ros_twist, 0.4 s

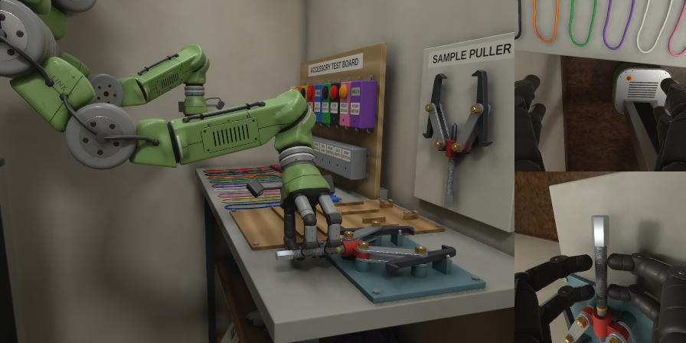R 457 -334 19, -5 -56 -83, 6 83 -56, 13, tips 18 -15 130, 18 15 130, -18 15 130, -18 -14 130. L 393 355 119, 0 0 -100, 0 -100 0, 126, tips 18 74 147, 18 -74 147, -18 -74 147, -18 74 147. Base. Camera 202 -838 259, 30 94 -18, 95 -31 -1

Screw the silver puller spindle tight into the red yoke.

right_twist: {linear: {x: 0.002, y: -0.003, z: 0.006}, angular: {x: -0.54, y: 0.03, z: 0.02}}
right_gripper: {position: 0.015}
right_thumb: {thumb_x: 0.000, thumb_y: 0.000, thumb_z: 0.000}
right_index: {index_x: 0.000, index_y: 0.000, index_z: 0.003}
right_middle: {middle_x: 0.000, middle_y: 0.000, middle_z: 0.002}
right_ring: {ring_x: 0.000, ring_y: 0.000, ring_z: 0.000}
left_twist: {linear: {x: 0.001, y: 0.000, z: -0.001}, angular: {x: 0.00, y: 0.00, z: 0.00}}
left_gripper: {position: 0.126}
left_thumb: {thumb_x: 0.000, thumb_y: 0.000, thumb_z: 0.000}
left_index: {index_x: 0.000, index_y: 0.000, index_z: 0.000}
left_middle: {middle_x: 0.000, middle_y: 0.000, middle_z: 0.000}
left_ring: {ring_x: 0.000, ring_y: 0.000, ring_z: 0.000}
cmd_vel: {linear: {x: 0.000, y: 0.000}, angular: {z: 0.000}}
